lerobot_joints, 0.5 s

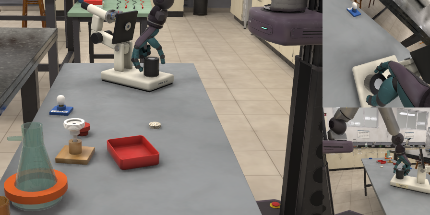R joints 48 52 13 104 -6 9 -24, 439 -243 82, -31 7 -95, 93 -18 -32, 68, tips 15 5 124, 23 88 125, 6 88 125, -10 40 66, -22 39 59. Torso joints 775. Camera 786 1499 529, -20 -92 -33, -98 21 1
{"j1.pos": 47.6, "j2.pos": 51.6, "j3.pos": 13.2, "j4.pos": 104.4, "j5.pos": -6.1, "j6.pos": 8.9, "j7.pos": -23.7, "grip.pos": 71, "thumb_x.pos": 15.3, "thumb_y.pos": 5.2, "thumb_z.pos": 124.3, "index_x.pos": 23.4, "index_y.pos": 88.3, "index_z.pos": 125.4, "middle_x.pos": 5.9, "middle_y.pos": 88.2, "middle_z.pos": 125.5, "ring_x.pos": -10.2, "ring_y.pos": 40.2, "ring_z.pos": 65.8, "little_x.pos": -21.6, "little_y.pos": 38.9, "little_z.pos": 59.5, "t1.pos": 774.9}

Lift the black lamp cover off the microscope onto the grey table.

{"j1.pos": 5.7, "j2.pos": 55.4, "j3.pos": -30.2, "j4.pos": 105.2, "j5.pos": 29.6, "j6.pos": 16.2, "j7.pos": 33.1, "grip.pos": 71, "thumb_x.pos": 15.3, "thumb_y.pos": 4.7, "thumb_z.pos": 124.3, "index_x.pos": 23.3, "index_y.pos": 88.2, "index_z.pos": 125.5, "middle_x.pos": 5.9, "middle_y.pos": 88.8, "middle_z.pos": 125.5, "ring_x.pos": -10.2, "ring_y.pos": 40.1, "ring_z.pos": 65.7, "little_x.pos": -21.4, "little_y.pos": 38.7, "little_z.pos": 59.7, "t1.pos": 774.9}
